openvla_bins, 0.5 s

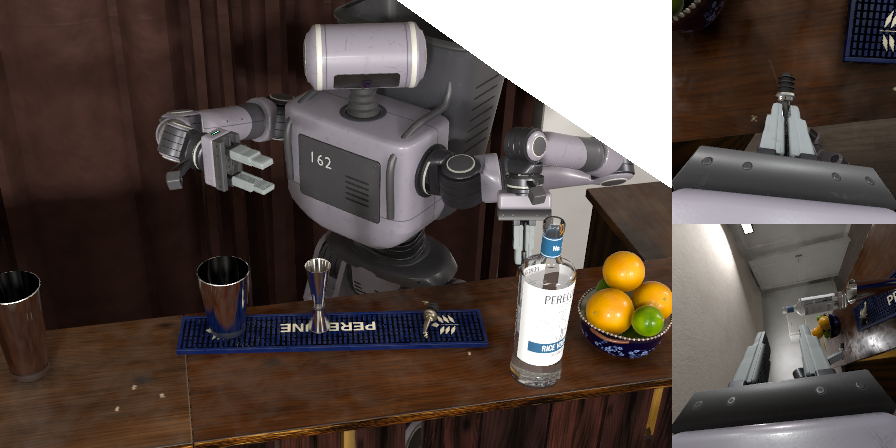R -124 -83 1635, 79 31 -53, 1 85 52, 38. L 347 60 1777, 2 98 21, -99 0 12, 8. Camera 1061, -1 -85 -53

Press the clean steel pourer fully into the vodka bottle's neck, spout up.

128 128 128 128 128 128 103 126 102 79 133 224 118 1
